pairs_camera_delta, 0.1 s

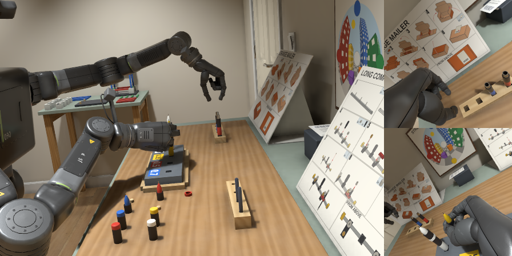R -65 7 1074, 31 3 95, 95 -2 -31, 0, tips 14 49 120, 18 56 124, 4 43 80, -10 40 61, -21 39 55. L 80 -109 1366, 9 97 24, -100 9 2, 13, tips 15 -27 125, 15 -67 125, 6 -43 74, -10 -40 66, -21 -39 60. Base. Camera 371, -10 -97 -24

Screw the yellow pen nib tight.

R: position x=+5 y=+0 z=-1 rotation rx=+1.4 ry=+10.1 rz=+2.3 thumb thumb_x=+11 thumb_y=+43 thumb_z=-38 index index_x=+8 index_y=-41 index_z=-27 middle middle_x=+1 middle_y=+9 middle_z=+14 ring ring_x=+0 ring_y=+0 ring_z=+0 little little_x=+1 little_y=+0 little_z=+0 | L: position x=+0 y=+0 z=+0 grip=-1 thumb thumb_x=+0 thumb_y=+0 thumb_z=+0 index index_x=+0 index_y=+0 index_z=+0 middle middle_x=+0 middle_y=+0 middle_z=+0 ring ring_x=+0 ring_y=+0 ring_z=+0 little little_x=+0 little_y=+0 little_z=-1 | base forward=+0 left=+0 turn_left=+0.0
